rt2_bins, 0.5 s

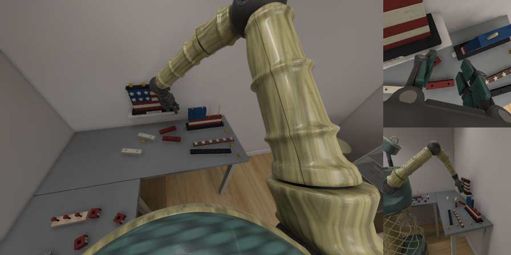R 847 -35 223, 34 -26 -90, -61 -79 0, 52. Base. Head -12 44. Camera 131 -16 726, 71 -15 -69, -20 -98 0

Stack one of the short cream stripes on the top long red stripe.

0 121 158 108 128 128 201 136 128 128 128 128 128
